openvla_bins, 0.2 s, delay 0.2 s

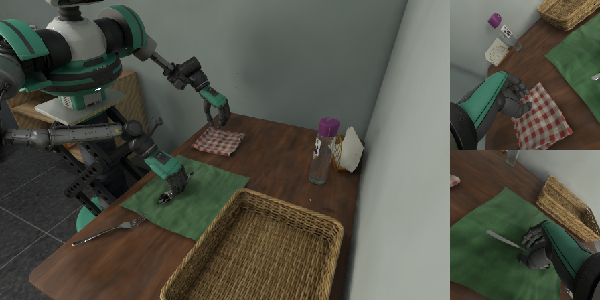R -157 110 864, 7 77 63, 90 22 -37, 23, tips 15 28 124, 21 65 125, 4 65 125, -12 66 122, -28 68 109. L -34 -97 1005, 2 83 56, -89 -24 39, 16, tips 15 -31 124, 21 -63 126, 4 -62 125, -13 -63 122, -27 -65 110. Base. Camera 589, -2 -83 -55

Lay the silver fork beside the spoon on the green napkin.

116 121 108 128 136 133 59 128 128 128 128 128 128 128 128 128 128 128 128 128 128 128 128 128 128 128 128 128 42 128 128 128 128 128 128 128 128 128 128 128 128 128 128 128 128 128 128
